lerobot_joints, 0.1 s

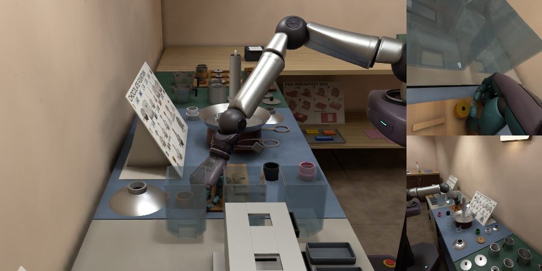R joints 21 79 50 80 -60 16 -11, 636 196 4, 2 3 -100, 62 79 3, 4, tips 18 32 107, 18 59 108, 7 44 70, -10 40 62, -21 39 56. Torso joints 689. Base. Camera 658 1208 642, 0 -92 -39, -100 1 -1
{"j1.pos": 20.6, "j2.pos": 78.9, "j3.pos": 50.5, "j4.pos": 79.7, "j5.pos": -59.7, "j6.pos": 15.7, "j7.pos": -11.3, "grip.pos": 5, "thumb_x.pos": 17.6, "thumb_y.pos": 32.1, "thumb_z.pos": 106.5, "index_x.pos": 18.1, "index_y.pos": 59.4, "index_z.pos": 108.3, "middle_x.pos": 6.8, "middle_y.pos": 43.5, "middle_z.pos": 70.0, "ring_x.pos": -9.8, "ring_y.pos": 40.0, "ring_z.pos": 62.3, "little_x.pos": -21.4, "little_y.pos": 39.3, "little_z.pos": 56.4, "t1.pos": 689.0, "forward.pos": 0.0, "left.pos": 0.0, "turn_left.pos": 0.0}

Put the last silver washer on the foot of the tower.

{"j1.pos": 20.6, "j2.pos": 78.9, "j3.pos": 50.5, "j4.pos": 79.8, "j5.pos": -59.7, "j6.pos": 15.7, "j7.pos": -11.2, "grip.pos": 1, "thumb_x.pos": 17.4, "thumb_y.pos": 33.4, "thumb_z.pos": 105.4, "index_x.pos": 18.1, "index_y.pos": 56.7, "index_z.pos": 107.1, "middle_x.pos": 6.8, "middle_y.pos": 43.5, "middle_z.pos": 68.8, "ring_x.pos": -9.8, "ring_y.pos": 41.0, "ring_z.pos": 61.3, "little_x.pos": -21.4, "little_y.pos": 40.3, "little_z.pos": 54.9, "t1.pos": 688.9, "forward.pos": -0.1, "left.pos": -0.2, "turn_left.pos": 0.0}
